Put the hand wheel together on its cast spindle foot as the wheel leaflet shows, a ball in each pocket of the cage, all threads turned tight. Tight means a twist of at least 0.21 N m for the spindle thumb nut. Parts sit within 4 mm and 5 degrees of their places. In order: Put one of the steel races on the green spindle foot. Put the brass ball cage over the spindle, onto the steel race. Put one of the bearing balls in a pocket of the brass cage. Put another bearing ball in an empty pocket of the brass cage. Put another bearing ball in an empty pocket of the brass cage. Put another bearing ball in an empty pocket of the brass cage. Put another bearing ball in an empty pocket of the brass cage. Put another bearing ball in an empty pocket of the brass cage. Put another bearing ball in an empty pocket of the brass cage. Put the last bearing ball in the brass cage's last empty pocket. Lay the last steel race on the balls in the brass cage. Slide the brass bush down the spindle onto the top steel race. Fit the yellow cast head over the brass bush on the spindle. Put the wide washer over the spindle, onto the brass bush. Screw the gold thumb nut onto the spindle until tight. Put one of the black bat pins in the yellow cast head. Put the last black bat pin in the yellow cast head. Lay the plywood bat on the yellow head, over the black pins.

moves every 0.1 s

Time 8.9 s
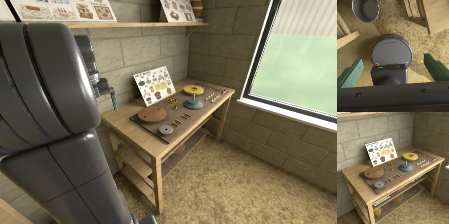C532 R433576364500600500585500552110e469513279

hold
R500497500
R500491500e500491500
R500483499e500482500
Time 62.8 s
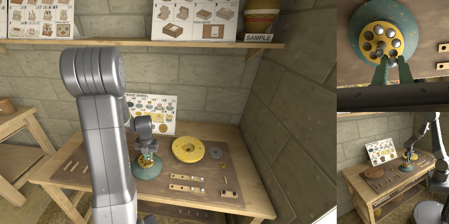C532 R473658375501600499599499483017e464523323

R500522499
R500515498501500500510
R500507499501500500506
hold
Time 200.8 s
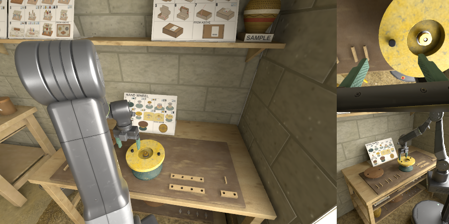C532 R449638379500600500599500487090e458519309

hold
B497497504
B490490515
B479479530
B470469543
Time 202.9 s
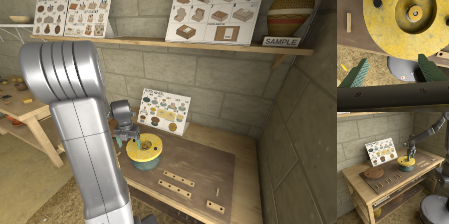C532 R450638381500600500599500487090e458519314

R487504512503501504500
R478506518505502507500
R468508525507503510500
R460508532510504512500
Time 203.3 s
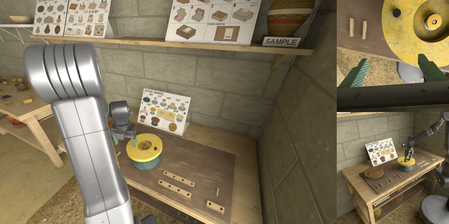C532 R440640388490599508598511484090e456521317

R453508537512505514500
R446506543513507517500
R441504547515509519500
R438501550516511520500
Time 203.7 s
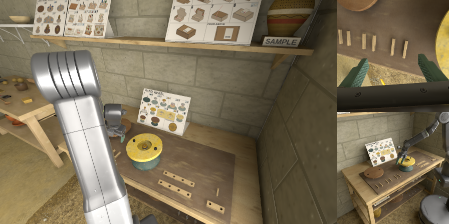C532 R417642405470591528591537479090e449526325

R438498552517513521500
R441496553517515522500
R445494552517517522500
R451494549517520521500
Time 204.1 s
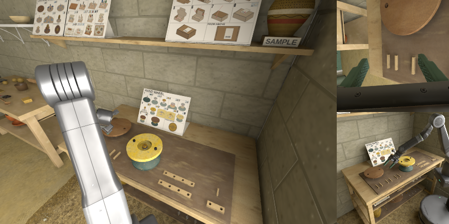C532 R391641427454568557569568474090e439534334

R459495545517523520500
R467497540516524519500
R475500533514526518500
R484505525512527516500
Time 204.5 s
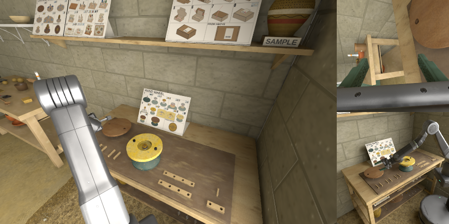C532 R377639444464540584536589473090e426545341

R491511517510527513500
R497515508508527511500
R502519500507526509500
R505522493505525507500
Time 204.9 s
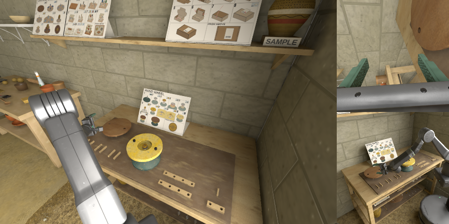C532 R375645447496525597510597476090e413557345

R506524488503523506500
R506523485502521504500
R506522483502519503500
R506521483501516502500
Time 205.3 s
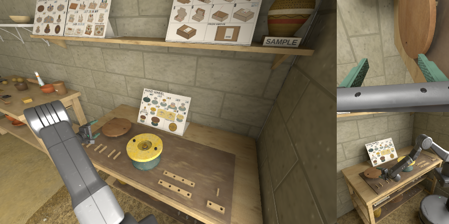C532 R378654441525521594495598479090e404568345

R505518484500513501500
R504514487500510501500
R503509491500507500500
R501506496499504500500
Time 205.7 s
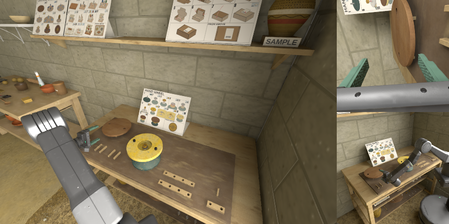C532 R379660434539521589491598480090e400573345

hold
R501502501500500500500
R501501502
R500501502
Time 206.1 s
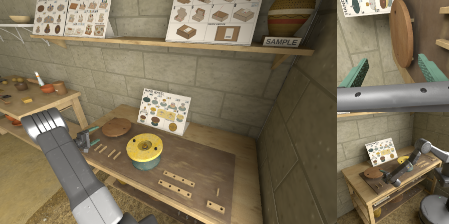C532 R379660434541522589491598480090e399573345

R501502504
R505507510
R510511518
R513513523
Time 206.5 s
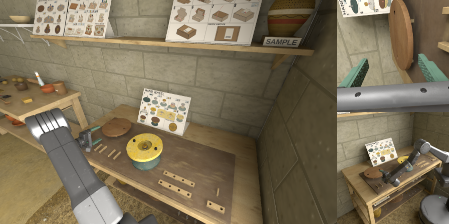C532 R381662438541522589491598480090e400575347

R513513524
R511510522
R509507519
R507505517
